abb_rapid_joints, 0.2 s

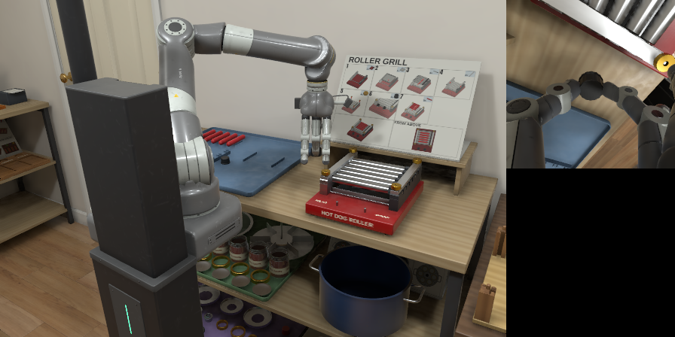R joints -53 51 -93 112 24 94 67, 517 -88 148, 0 1 -100, -88 -48 0, 25, tips 0 -24 175, 30 101 173, 0 23 177, -30 102 174. Torso joints 696. Base. Camera -592 -725 620, 72 58 -39, 61 -79 -5
MoveAbsJ [-52.9,50.5,-92.7,111.6,23.9,94.3,67.4], vmax, fine, tool0;
g_MoveTo 24.6;
Set_thumb [0.0,-24.5,175.2];
Set_index [30.3,100.9,173.4];
Set_middle [0.0,23.4,177.3];
Set_ring [-30.3,101.9,174.0];
Set_torso [696.3];
Set_base [0.0,0.0,0.0];

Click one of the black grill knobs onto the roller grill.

MoveAbsJ [-47.9,45.9,-92.2,113.2,20.7,90.6,59.0], vmax, fine, tool0;
g_MoveTo 9.6;
Set_thumb [0.0,-1.9,166.0];
Set_index [30.3,94.9,176.4];
Set_middle [0.0,-12.1,160.8];
Set_ring [-30.3,107.7,169.5];
